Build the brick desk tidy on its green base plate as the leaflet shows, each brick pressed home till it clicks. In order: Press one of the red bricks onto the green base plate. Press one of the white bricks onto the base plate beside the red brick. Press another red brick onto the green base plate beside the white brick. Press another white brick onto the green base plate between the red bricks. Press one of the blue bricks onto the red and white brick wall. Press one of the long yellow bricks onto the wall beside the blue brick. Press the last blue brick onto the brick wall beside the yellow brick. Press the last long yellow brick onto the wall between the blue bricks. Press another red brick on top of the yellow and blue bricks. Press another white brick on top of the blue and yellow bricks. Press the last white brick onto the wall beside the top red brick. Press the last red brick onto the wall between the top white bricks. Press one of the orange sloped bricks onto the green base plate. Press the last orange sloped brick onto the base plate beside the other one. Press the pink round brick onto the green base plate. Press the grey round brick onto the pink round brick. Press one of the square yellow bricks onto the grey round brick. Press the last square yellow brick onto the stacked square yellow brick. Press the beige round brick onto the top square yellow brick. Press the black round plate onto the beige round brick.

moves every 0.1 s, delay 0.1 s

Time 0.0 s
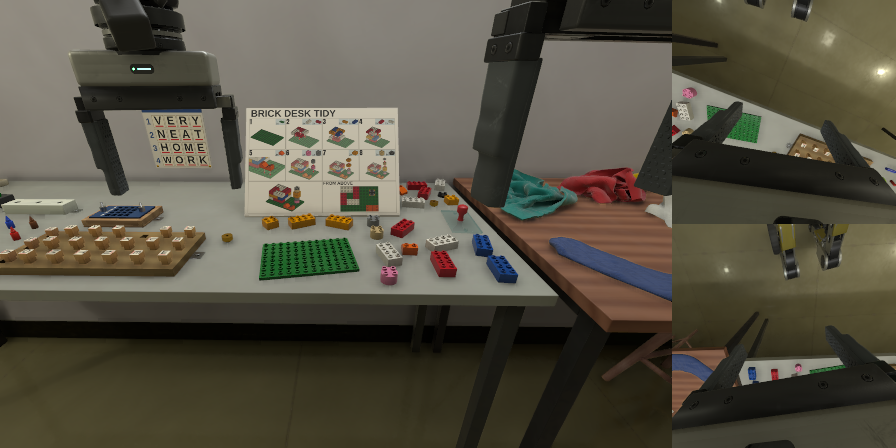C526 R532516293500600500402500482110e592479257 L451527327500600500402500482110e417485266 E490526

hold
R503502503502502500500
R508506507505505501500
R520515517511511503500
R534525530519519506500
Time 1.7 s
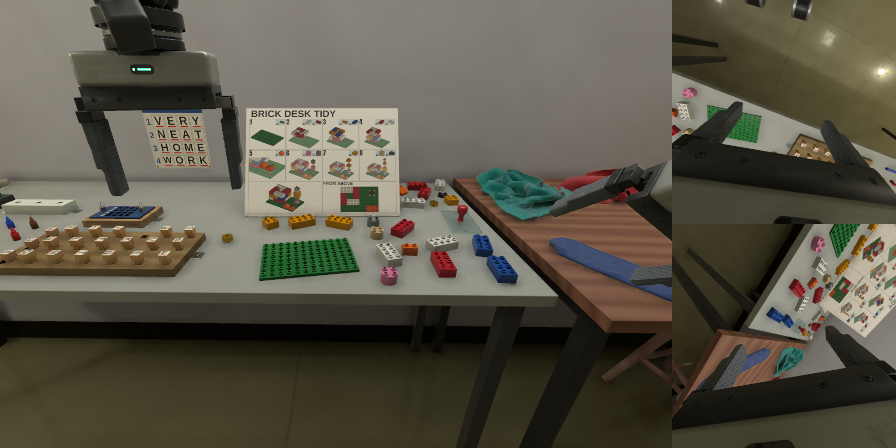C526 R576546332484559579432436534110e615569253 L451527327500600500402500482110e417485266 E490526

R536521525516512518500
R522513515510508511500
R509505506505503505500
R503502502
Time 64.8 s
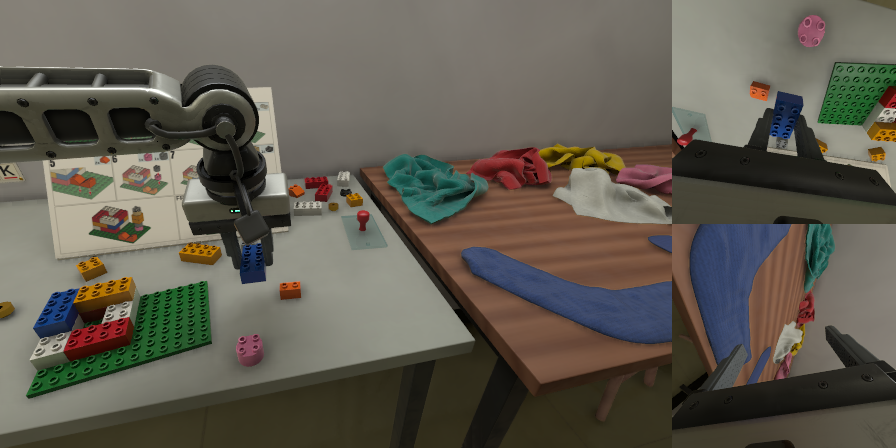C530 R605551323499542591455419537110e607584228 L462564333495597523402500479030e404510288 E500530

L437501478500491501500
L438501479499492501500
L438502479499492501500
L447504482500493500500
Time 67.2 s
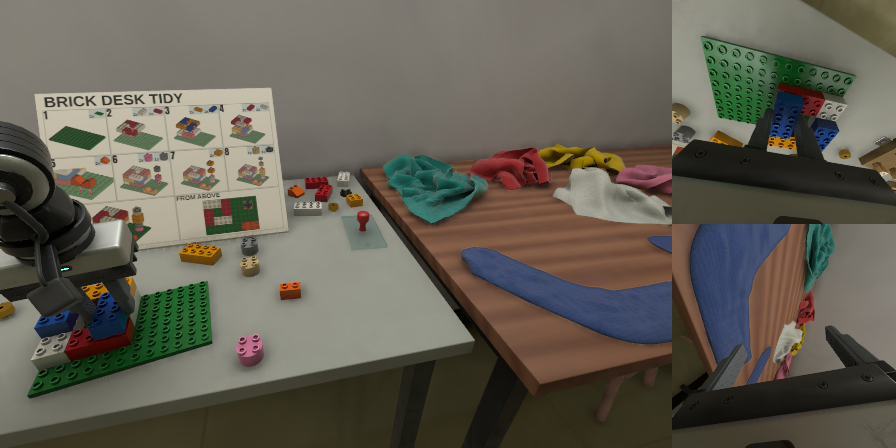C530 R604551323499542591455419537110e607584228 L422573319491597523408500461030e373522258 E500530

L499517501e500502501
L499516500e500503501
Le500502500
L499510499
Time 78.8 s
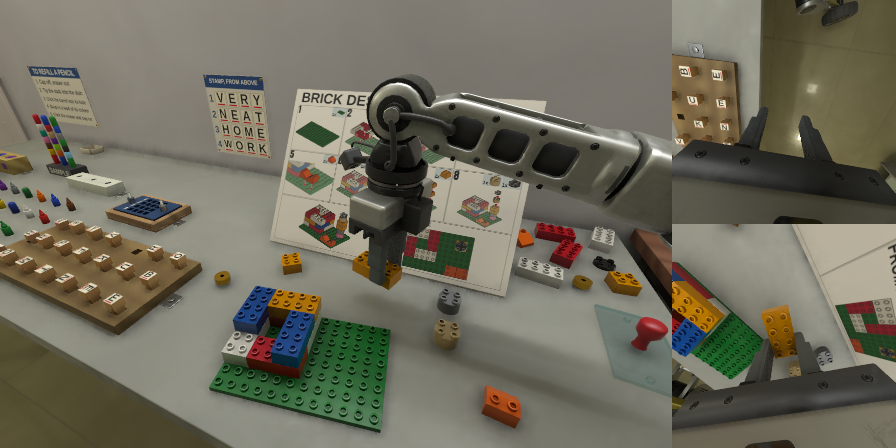C530 R509565330500600500564500577030e573525299 L400555300500600500451500413044e367525241 E500530

R447491467499480500500
R447499467499481500500
R448502468500481501500
R456508474500484501500
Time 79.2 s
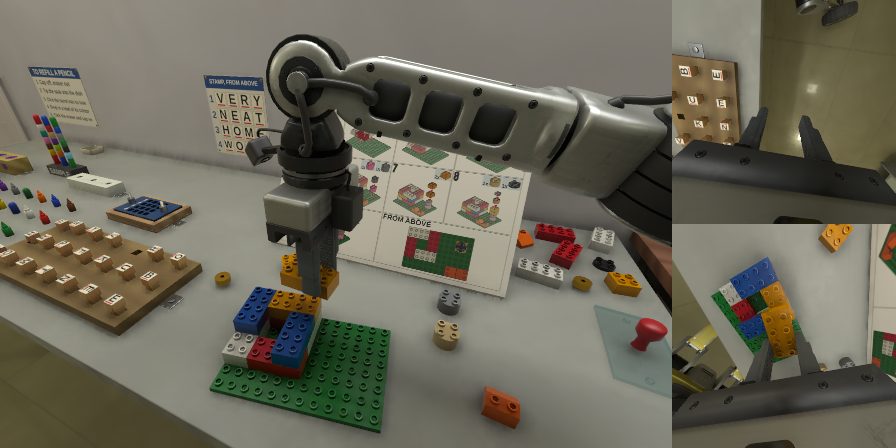C530 R484559315501600500537500593030e551518301 L400555300500600500451500413044e367526241 E500530

R470517482500489500500
R484519490500494500500
R494515496500497501500
R499509499
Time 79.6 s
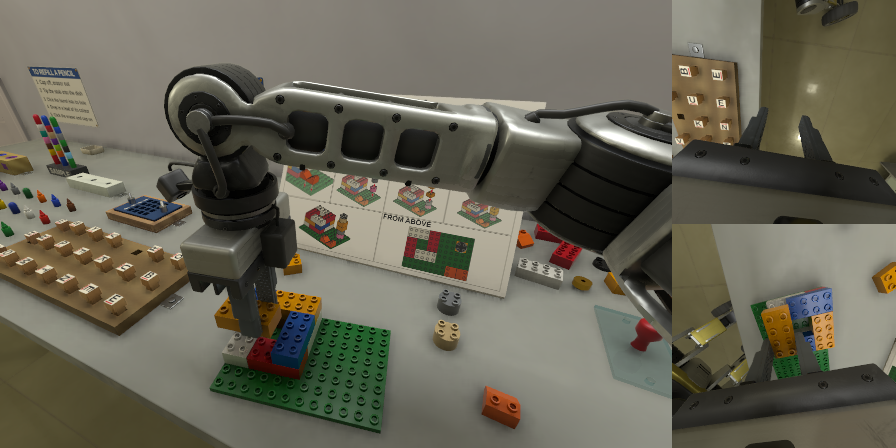C530 R473565308501600500523500597030e544521301 L400555300500600500451500413044e367526241 E500530

hold
hold
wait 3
R500503500
R499507501
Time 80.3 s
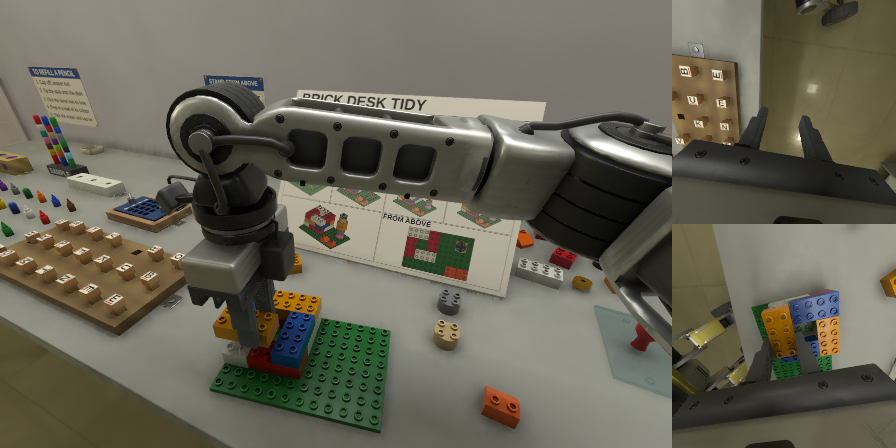C530 R473567307500600500522500598030e544522302 L400555300500600500451500413044e367526241 E500530

R500510501
R501510500
R501508500
R501506501
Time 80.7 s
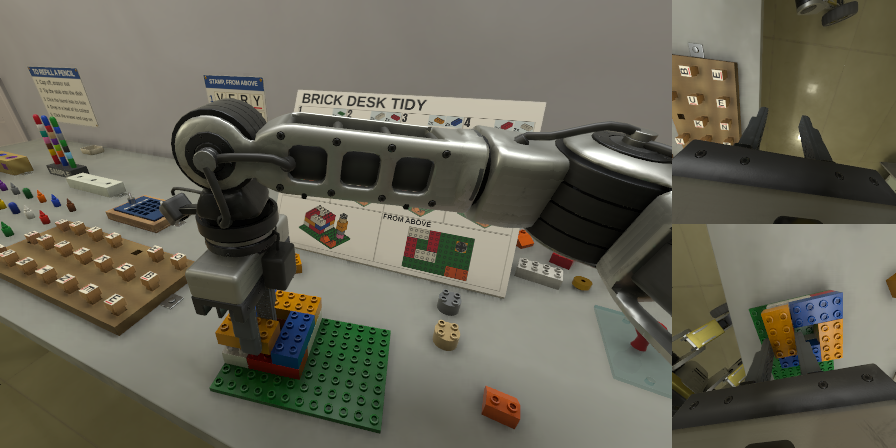C530 R473571308500600500522500598030e544524302 L400555300500600500451500413044e367526241 E500530

R500505501500501500500
R500505500
R500507500
R501510500500500499500
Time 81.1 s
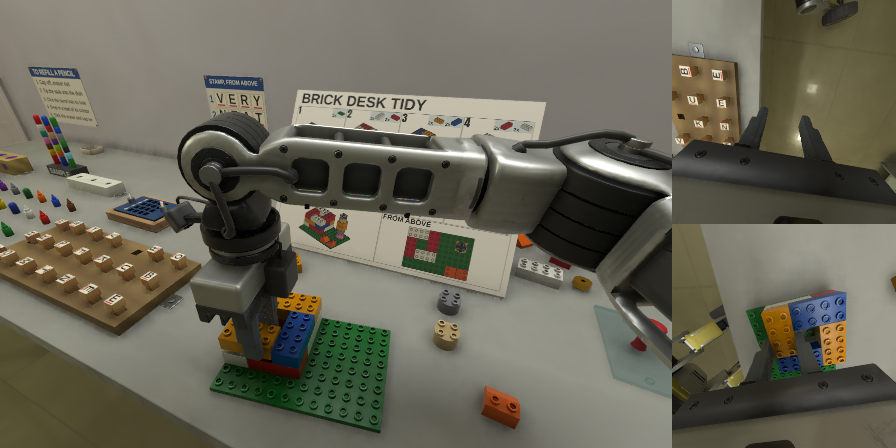C530 R473573308500600500523500597030e545525302 L400555300500600500451500413044e367526241 E500530

R501513500
R501517500499500498500
R501515500499500497500
hold
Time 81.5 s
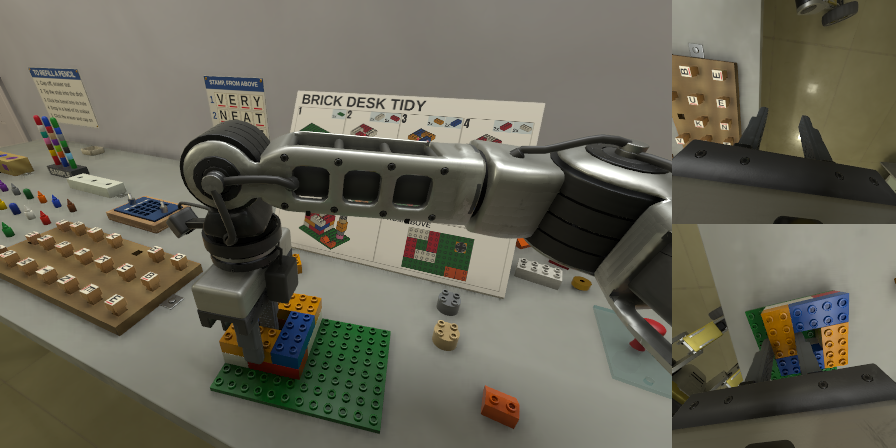C530 R473575308500600500523500597030e545526303 L400555300500600500451500413044e367526241 E500530

R501510500499500498500
R501504500499500500500
R501501500
R500500500
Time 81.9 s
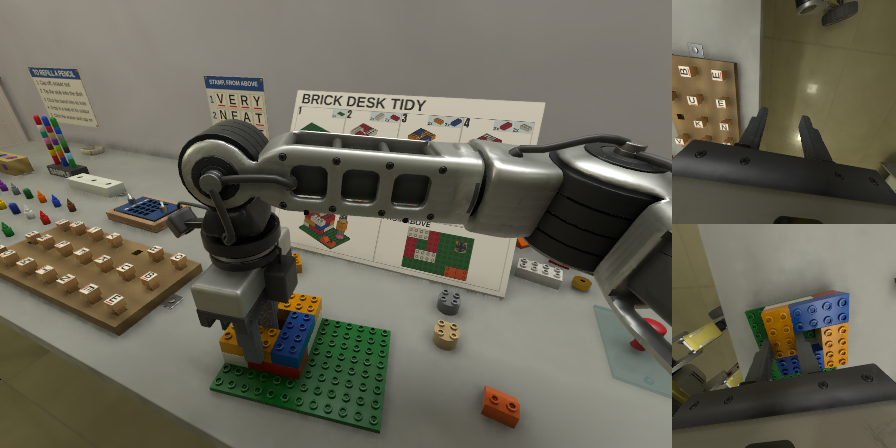C530 R473574308500600500523500597030e545526302 L400555300500600500451500413044e367526241 E500530

R500499500
hold
hold
hold
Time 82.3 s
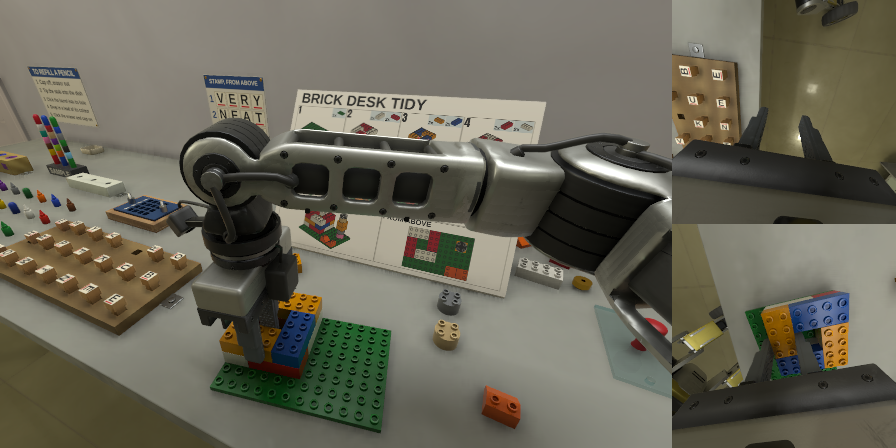C530 R473574308500600499523501597030e545526302 L400555300500600500451500413044e367526241 E500530

R500500500501500500522
hold
hold
hold
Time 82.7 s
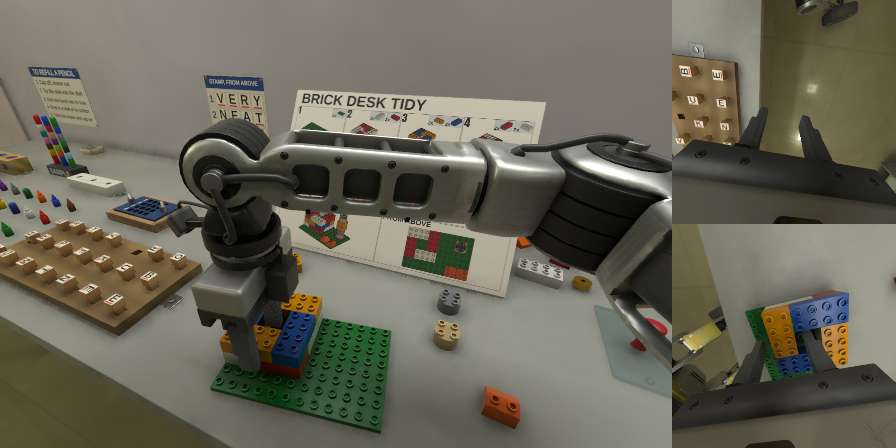C530 R473574308500600500523500597052e545525302 L400555300500600500451500413044e367526241 E500530

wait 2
R500499500
R501494499
R504487498500501500500
R519477494501506500500
R537469489502511499500
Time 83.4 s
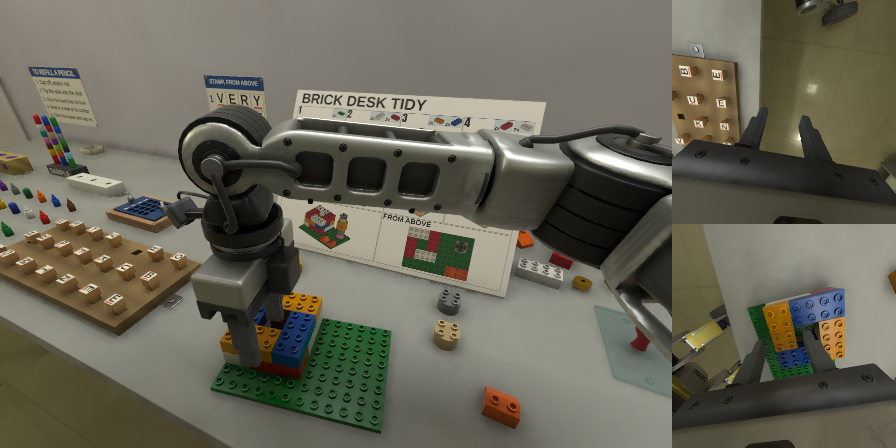C530 R475570307500600500524500597052e546524302 L400555300500600500451500413044e367526241 E500530

R553474485504516498500
R562485483505519498500
R567494485505521498500
R569499488505521499500
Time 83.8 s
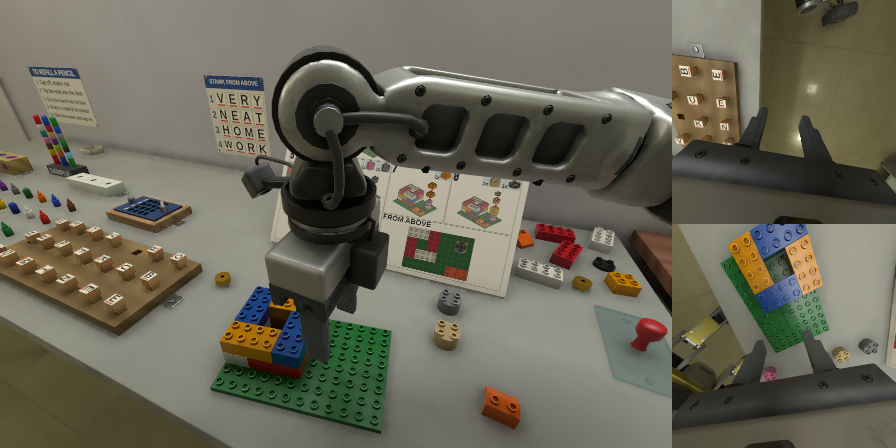C530 R498561301502600507547493588052e564518300 L400555300500600500451500413044e367526241 E500530

R570500492505521499500
R570500496505520499500
R570500502505520499500
R570501507506521499500e555507453
